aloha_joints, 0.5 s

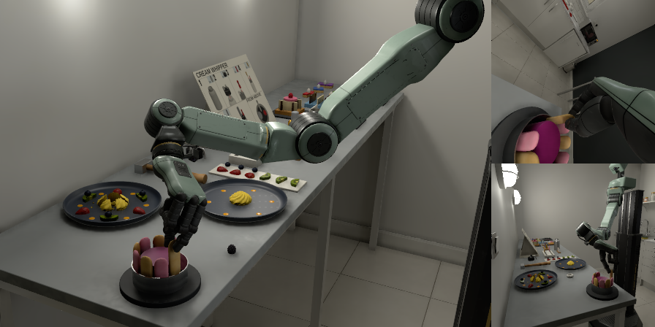R joints -34 42 64 50 -102 -112, 512 495 121, 11 41 -91, -88 45 10, 0, tips 20 45 149, 21 70 150, 8 53 78, -13 51 69. Torso joints 731. Base. Camera 35 1364 672, 33 -87 -36, -93 -37 3
[-0.602, 0.728, 1.122, 0.873, -1.783, -1.963, 0.00, 0.020, 0.045, 0.149, 0.021, 0.070, 0.150, 0.008, 0.053, 0.078, -0.013, 0.051, 0.069, 0.731, 0.000, 0.000, 0.000]

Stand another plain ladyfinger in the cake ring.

[-0.604, 0.710, 1.075, 0.861, -1.738, -2.013, 0.00, 0.021, 0.052, 0.147, 0.022, 0.064, 0.148, 0.008, 0.053, 0.078, -0.013, 0.050, 0.069, 0.731, 0.000, 0.000, 0.000]
